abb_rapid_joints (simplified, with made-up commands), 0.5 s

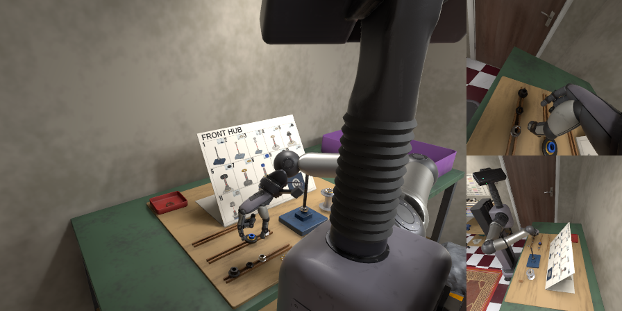R joints 123 90 56 129 -66 -57 -17, 357 -167 86, -21 16 -96, 60 80 0, 22, tips 12 15 104, 12 63 105, 5 37 62, -9 34 55. Torso joints 733. Base. Camera -52 297 549, 67 -65 -37, -70 -72 -1
MoveAbsJ [123.1,89.9,56.4,128.6,-65.5,-57.4,-16.6], v10, fine, tool0;
g_MoveTo 22.1;
Set_thumb [12.4,15.3,104.2];
Set_index [12.4,63.3,105.4];
Set_middle [5.1,36.8,61.8];
Set_ring [-8.7,34.1,55.1];
Set_torso [732.5];
Set_base [0.0,0.0,0.0];

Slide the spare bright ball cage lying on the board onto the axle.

MoveAbsJ [122.0,104.4,56.2,126.5,-60.9,-76.8,-45.4], v200, fine, tool0;
g_MoveTo 22.0;
Set_thumb [12.3,15.4,104.2];
Set_index [12.3,63.1,105.4];
Set_middle [4.8,37.0,61.7];
Set_ring [-8.7,33.7,54.6];
